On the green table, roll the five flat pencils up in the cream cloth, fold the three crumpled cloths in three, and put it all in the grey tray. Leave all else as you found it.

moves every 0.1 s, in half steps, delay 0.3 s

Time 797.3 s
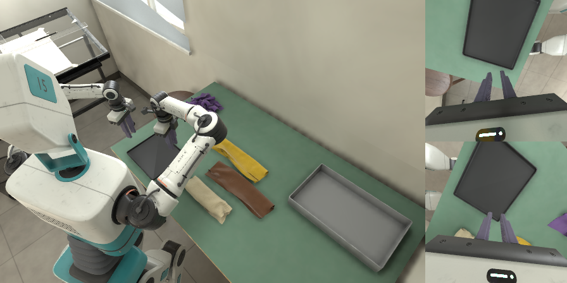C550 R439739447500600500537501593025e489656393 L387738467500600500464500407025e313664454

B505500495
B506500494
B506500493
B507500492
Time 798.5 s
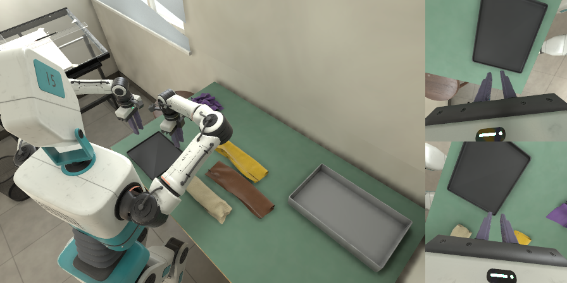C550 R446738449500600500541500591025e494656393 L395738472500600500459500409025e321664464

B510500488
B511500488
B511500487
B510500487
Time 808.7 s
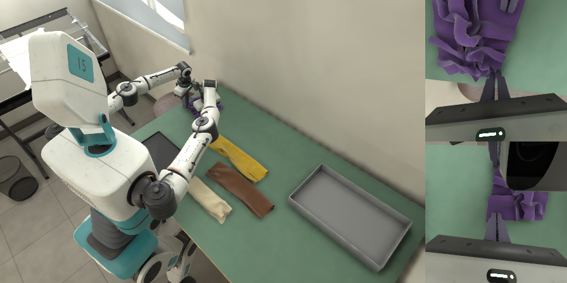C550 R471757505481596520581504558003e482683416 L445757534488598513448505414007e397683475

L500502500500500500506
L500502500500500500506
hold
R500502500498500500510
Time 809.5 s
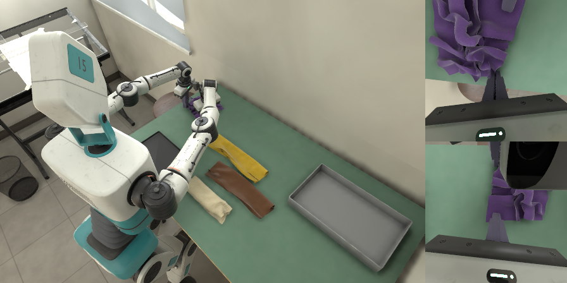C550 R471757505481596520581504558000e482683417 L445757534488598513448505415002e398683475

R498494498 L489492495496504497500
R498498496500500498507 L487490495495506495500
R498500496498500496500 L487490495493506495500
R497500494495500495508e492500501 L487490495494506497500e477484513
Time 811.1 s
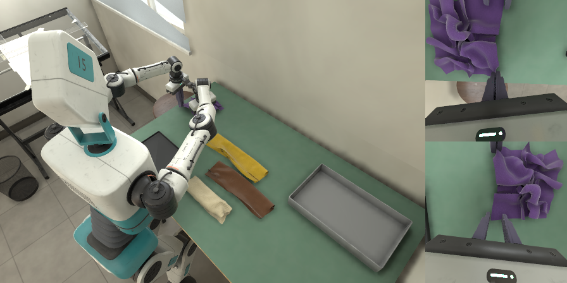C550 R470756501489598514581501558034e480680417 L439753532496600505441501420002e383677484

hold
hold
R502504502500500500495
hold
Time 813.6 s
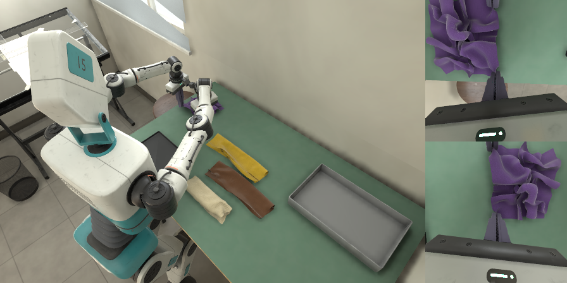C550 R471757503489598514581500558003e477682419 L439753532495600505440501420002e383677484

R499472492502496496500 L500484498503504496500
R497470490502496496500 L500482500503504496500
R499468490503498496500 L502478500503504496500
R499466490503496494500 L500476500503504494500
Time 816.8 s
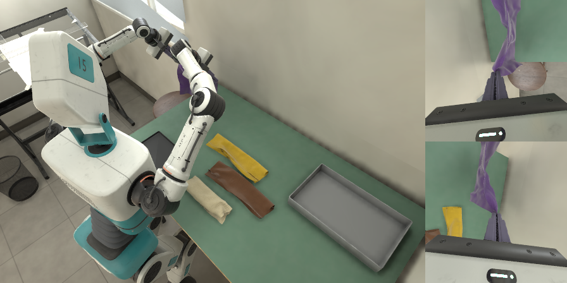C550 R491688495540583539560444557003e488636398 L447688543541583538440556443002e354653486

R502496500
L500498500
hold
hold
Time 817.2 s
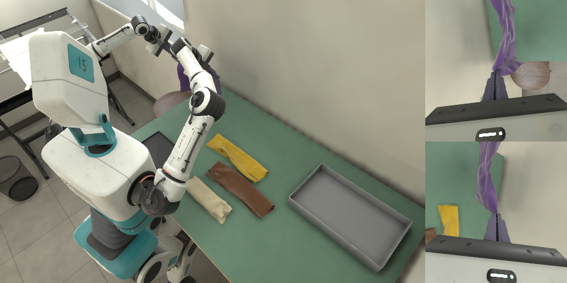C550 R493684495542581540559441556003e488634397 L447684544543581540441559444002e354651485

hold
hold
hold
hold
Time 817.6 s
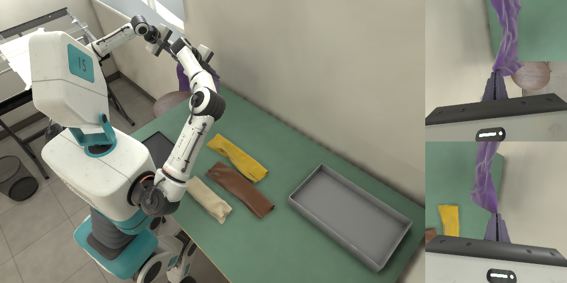C550 R493684495542581540559441556003e488634397 L447684543543581540441559444002e353651486

hold
hold
hold
hold
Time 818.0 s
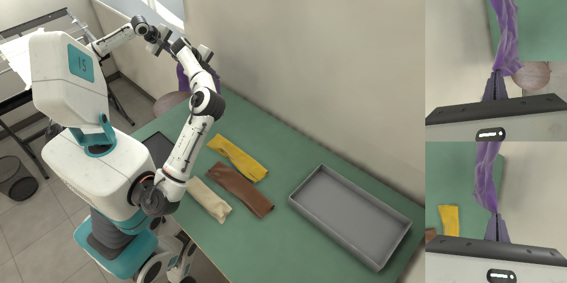C550 R493684495542581540559441556003e488634397 L447684543543581540441559444002e353651486

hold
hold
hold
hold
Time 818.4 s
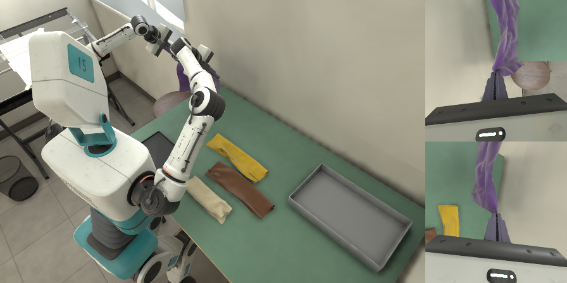C550 R493684495542581540559441556003e488634397 L447684543543581540441559444002e353651486

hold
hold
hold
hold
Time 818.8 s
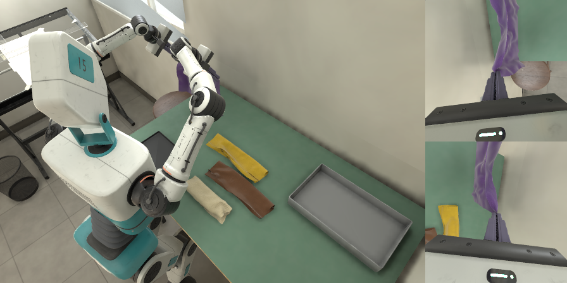C550 R493684495542581540559441556003e488634397 L447684543543581540441559444002e353651486

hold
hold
R502500502 L500500504
R504500502500500498500 L503502506502500500500
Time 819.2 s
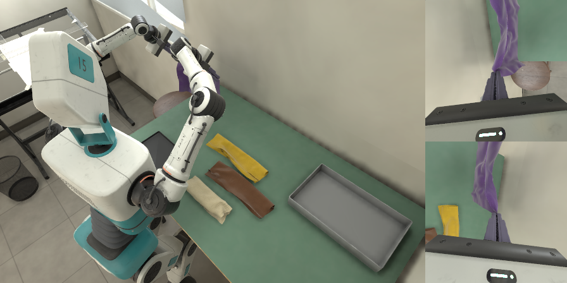C550 R493684495542581540559441556003e488634397 L447684543543581540441559444002e353651486

R508502503502500498500 L505502507
R511504505 L505502509502500498500
R515504506502500498500 L507504511
R517504508503500496500 L508506515504500498500
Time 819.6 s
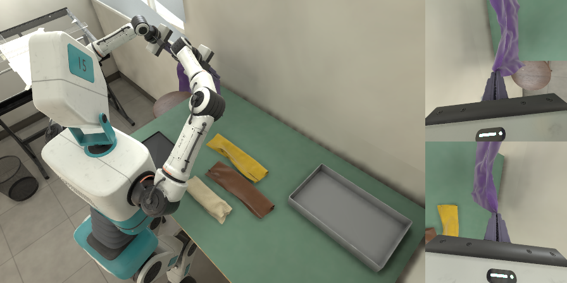C550 R494685495543581540559441556003e488634397 L448685544543581541441559445002e354652486

R517504508 L510504515503500496500
R517504508504500498500 L510504517503500496500
R517504508 L510504517
R515506506502500498500 L510506515504500498500
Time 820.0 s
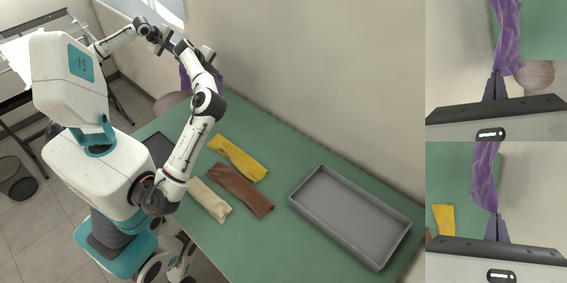C550 R497686497545579542557439554003e489635397 L449686547544579542442561446002e355653486

R515506506502500498500 L508506513
R513506505502500498500 L503508512502500498500
R508508503502500498500 L505506507502500498500
R504508503502500498500 L503506506
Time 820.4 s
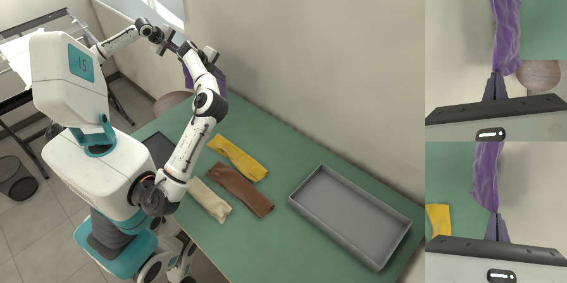C550 R500687498546578543557437553003e490636397 L451686550546578543444563447002e357654486

R502508502 L500508502
R500510500 L498510500
R498510498 L498512498
R498512496498500502500 L498514498498500502500
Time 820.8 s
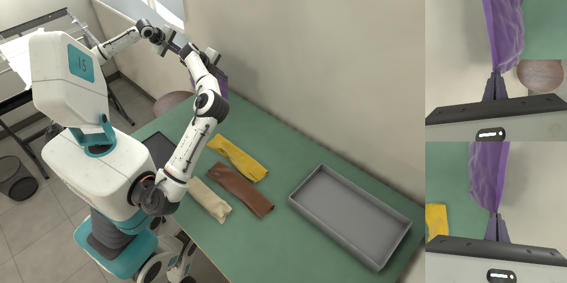C550 R502688499547577544556436553003e491637397 L452688552547577544444564447002e357655487

R498514496 L498514498
R496516497498500502500 L498514496498500502500
R494516497498500502500 L493516495498500502500
R493516495496500502500e498498500 L493516495496500502500
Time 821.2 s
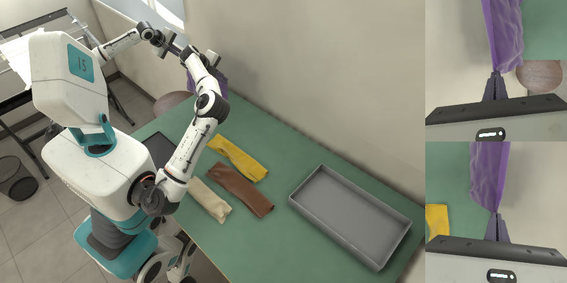C550 R502691499546577543556437553003e492638397 L452691552546577544444563447002e357656487

R491518491497500504500 L491518491496500502500
R486518488497500504500 L488520487497500504500
R482520482495500507500 L482520482495500507500
R477522477493500507500 L475522477491500507500
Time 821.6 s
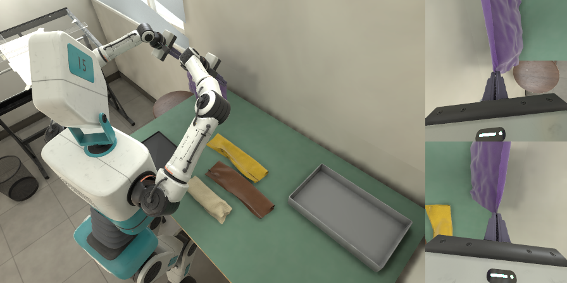C550 R500695498545579542557439554003e492638397 L451695551545579542443561445002e356657487

R473524473491500507500 L471524475491500509500e482496498
R471524473491500509500 L471524473491502509500
R472524471491500509500 L470522471491500509500
R473524473491500509500 L472524471491500509500
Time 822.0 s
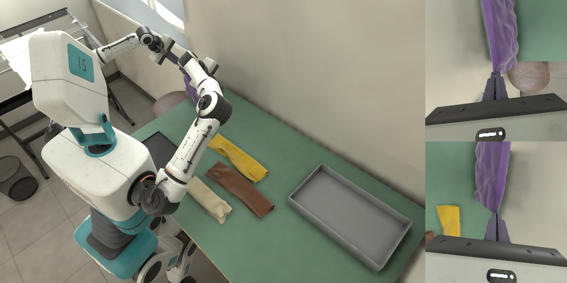C550 R496699493541583539560444557003e493639397 L446699546541583538440556443002e353658488

R471524475493500509500 L473524475493500507500
R473524475493500507500 L473524475493500507500
R475526475493500507500 L473526475493500507500
R475526475493500507500 L475526475493500507500
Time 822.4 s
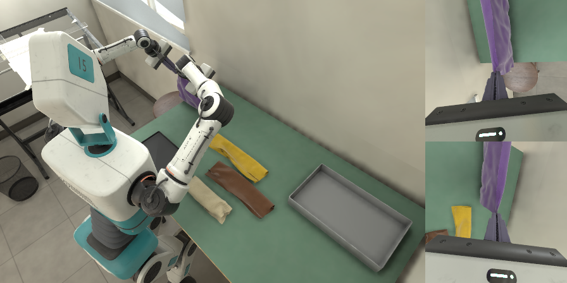C550 R489705487535588533564452560003e495639396 L440705540535588533436548440002e349658488

R473526475493500507500 L473526475493500509500
R473526473493500507500 L473526473493500509500e484498498
R473526473493500507500 L473526473493500507500
R473526475493500509500 L473524475493500507500
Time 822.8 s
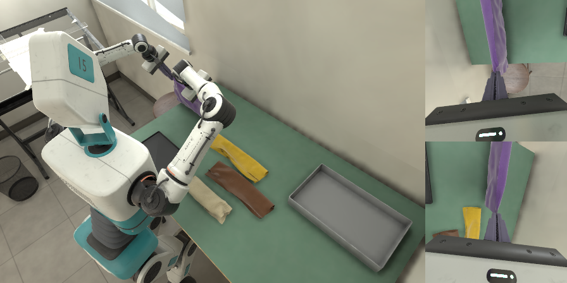C550 R484710482531590529566457562003e496640395 L435710535531590529435543438002e344660488

R471526475493500507500 L473528475493500507500
R473526475493500507500 L473528475493500507500
R473526473493500507500 L473526473493500507500
R473526473493500507500e502500498 L473526473493502507500
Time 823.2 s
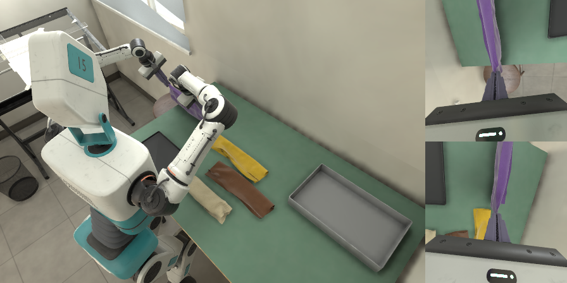C550 R478716476525594524568465564003e497641395 L428716529525594524432535436002e340660488

R475524475495500507500 L473526475493500507500
R475524477495500507500 L475524477493500507500
R475524477493500507500 L475522477495500507500
R475522477493500507500 L475522477495500507500
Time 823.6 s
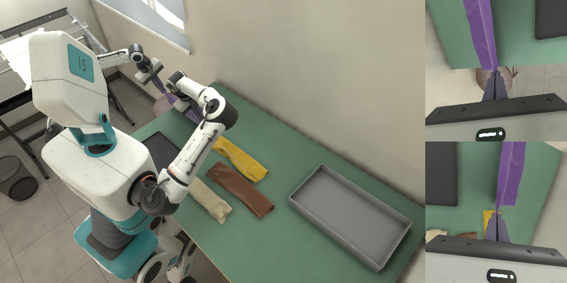C550 R471722470521596519569472566003e498642395 L422722523521596520430529434002e336662487

R475522477495500507500 L475522477493500507500
R475524475495500507500 L475524475493500507500e490500497
R473524475493500507500 L473524475493500507500
R473524473493500507500 L473522475493500507500
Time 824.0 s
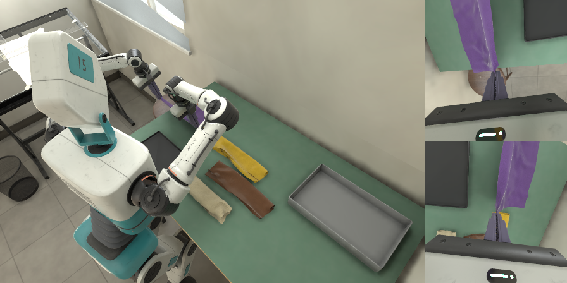C550 R466727465516598515571478567003e498644396 L416727518516597515429522433002e333664487

R473524473493500507500 L471526473493500507500
R473524473493500507500 L472526471493500507500
R471524475493500507500 L473524473493500509500
R471524473493500509500 L473524475493500509500
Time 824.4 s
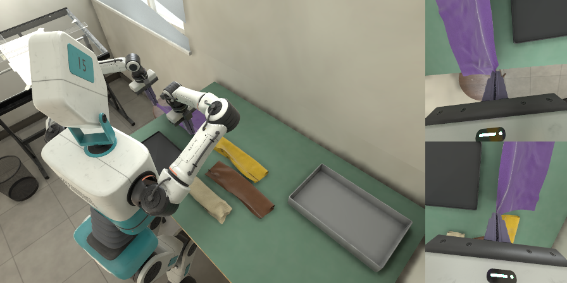C550 R461732460512599511572484568003e499646397 L411732513512599511428516432002e330665486

R475524475493500509500 L475522475493500507500
R477522477495500507500 L475520477493500505500
R477520479495500505500 L477520479495500505500
R480518482495500505500 L480518480495500507500
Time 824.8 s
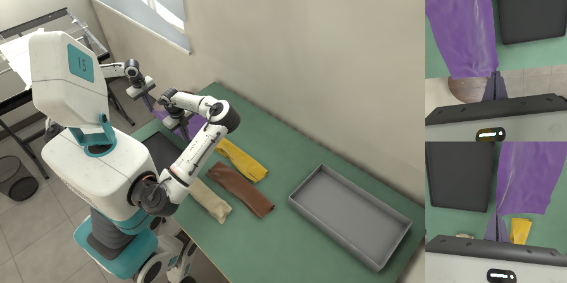C550 R454738453505600505572492569003e500649398 L404738507505600505428508431002e327667486

R484514484495500505500 L482514484
R486510486497500504500 L486512488497500504500e492494497
R489508491 L491508491e496496498
R495506495 L495504495e500502500
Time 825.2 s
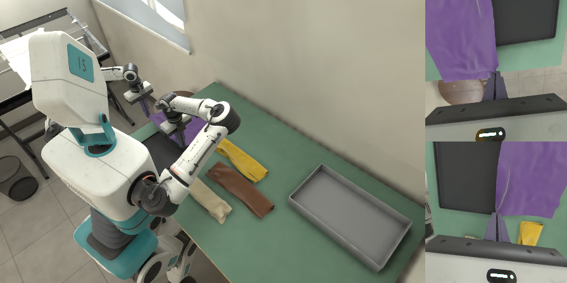C550 R449742449502600501573498569003e500651399 L399742502501600501427502431002e325669485

Le500502500
R500500500
hold
hold
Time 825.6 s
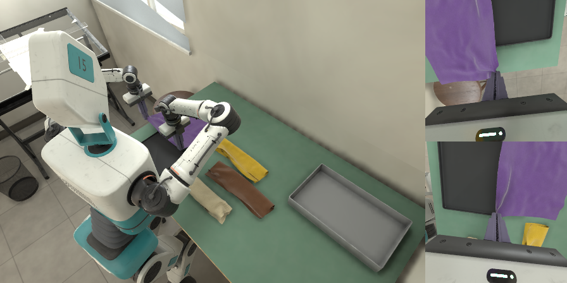C550 R447744447500600500573500569003e500652399 L397744500500600500427500431002e324669485

R502498504 L500500504
R505498507 L503498508
R508498513 L507496511
R510496517 L510496515
R512494519 L510496517
R514496518 L510496519
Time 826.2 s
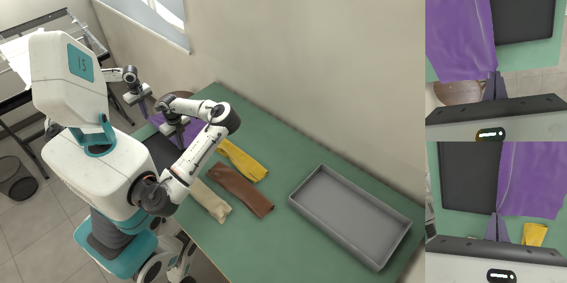C550 R448743448500600500573500569003e500652399 L398743501500600500427500431002e324669485

R514496518 L510494519
R515496520 L512494519
R515496520e495500505 L512496519
R515496520e495500505 L515496520
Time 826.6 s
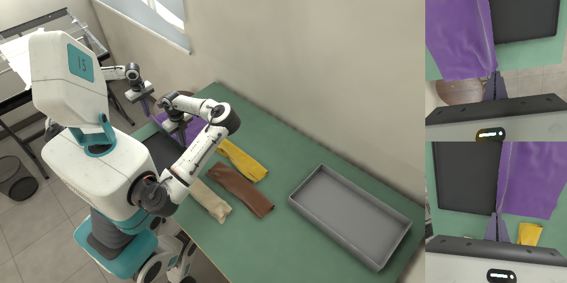C550 R450743452500600500573500569003e500653400 L400743505500600500427500431002e327668486

R517496520e498502502 L515496520
R517498520e498506504 L514498518
R518502518e498506504 L516502518
R518506516 L518506518
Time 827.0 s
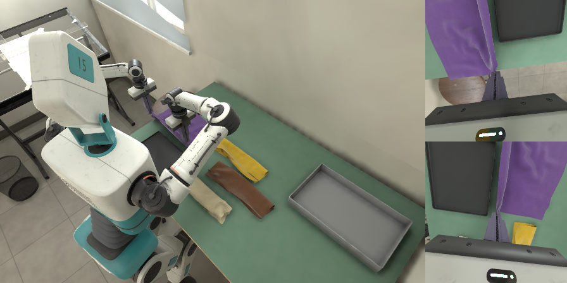C550 R454742457500600500573500569003e499654401 L403741509500600500427500431002e331668487

R518510516 L516510516
R516514516 L516514516
R514516514 L516516516
R514516514 L514516514
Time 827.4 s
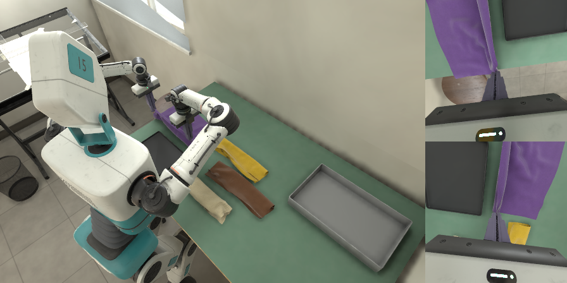C550 R457742461500600500573500569003e499655401 L406742513500600500427500431002e336668488

R514516512 L511516511
R511518511 L509518509
R509520507 L509520509e514502502
R507520507 L509520507
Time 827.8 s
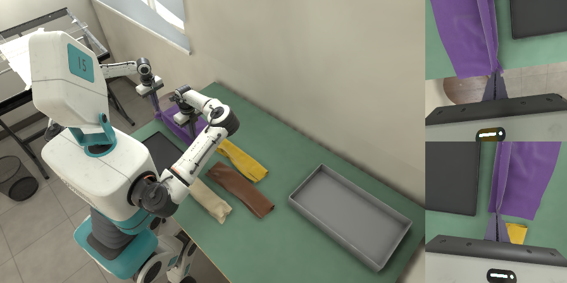C550 R461745464500600500573500569003e499658403 L410745516500600500427500431002e340670489

R507520507 L507520507
R505520505 L505522505
R505522505 L505522505
R504522503 L504522503
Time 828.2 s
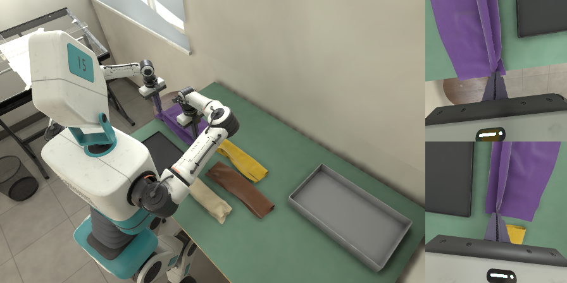C550 R463749466500600500573500569003e499661404 L412749518500600500427500431002e343671490

R504518503 L504518503
R502514502 L502514502
R502508500
hold
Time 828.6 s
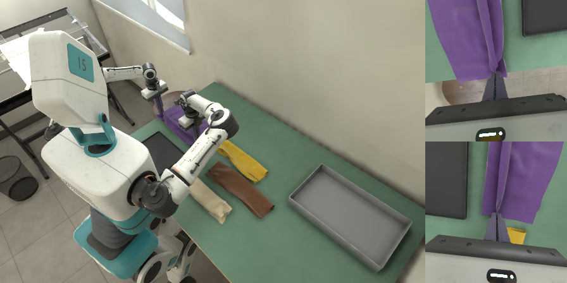C550 R464754467500600500573500569003e499664405 L413754519500600500427500431002e345673490

hold
hold
R500502500498500500522 L500500502500500500522
hold
